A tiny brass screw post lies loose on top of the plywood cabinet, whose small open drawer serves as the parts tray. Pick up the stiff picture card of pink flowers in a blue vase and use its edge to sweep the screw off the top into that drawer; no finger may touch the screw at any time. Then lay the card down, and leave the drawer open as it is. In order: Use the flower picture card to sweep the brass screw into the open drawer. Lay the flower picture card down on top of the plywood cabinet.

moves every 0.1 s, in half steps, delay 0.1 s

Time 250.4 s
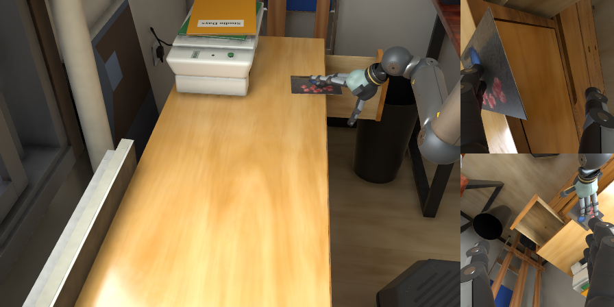C540 R616607579501600500420501440126t500425645i523574647m500574647r477574647e689523565 L574701550447577535564564457126t500576645i523424646m500424646r477397629e611662451

L472504502m500505502
L467504500i500504502m500505502
L462504500i500505502
L459504503m500506502
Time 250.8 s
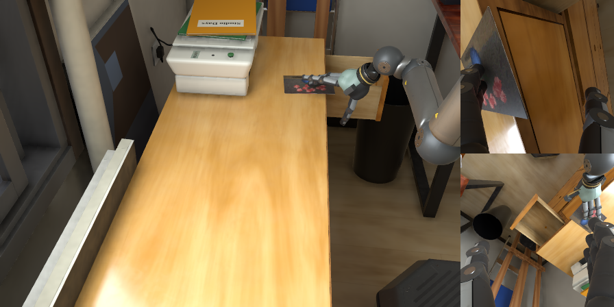C540 R616607579501600500420501440126t500425645i523574647m500574647r477574647e689523565 L568701551447577536564564457126t500576645i523425646m500425646r477397629e609662450

L463504502
L469504499
L482504498i500505501m500506502
hold
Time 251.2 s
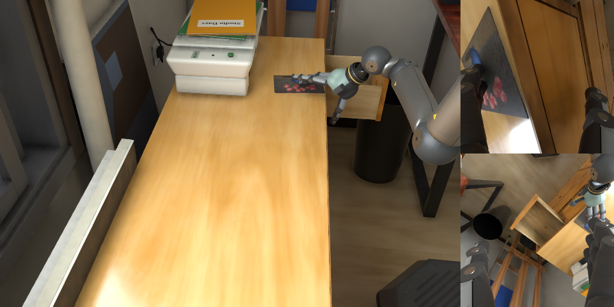C540 R616607579501600500420501440126t500425645i523574647m500574647r477574647e689523565 L561701552447577536564564457126t500576645i523425647m500425646r477397629e608662450

Li500506502
L499504496
L501498499500500500500
L501498501499500499500m500506503e465494497
Le432486492
